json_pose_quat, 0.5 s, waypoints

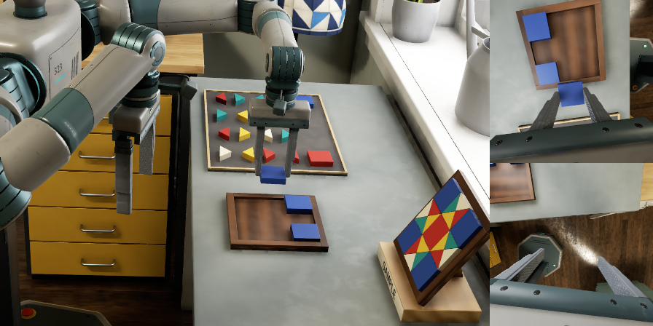R 381 -352 227, 0 0 -100, 0 -100 0, 128. L 587 55 73, 0 0 -100, -98 -21 0, 55. Camera 706 -1547 967, -10 87 -48, 98 16 8
{"right": {"position": [0.381, -0.352, 0.227], "rotation": [0.000, 1.000, -0.001, -0.001], "gripper": 0.128}, "left": {"position": [0.587, 0.055, 0.073], "rotation": [0.002, -0.779, 0.627, 0.002], "gripper": 0.055}}

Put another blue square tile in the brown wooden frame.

{"left": {"position": [0.574, -0.086, 0.062], "rotation": [0.000, -0.782, 0.623, -0.002], "gripper": 0.050}}
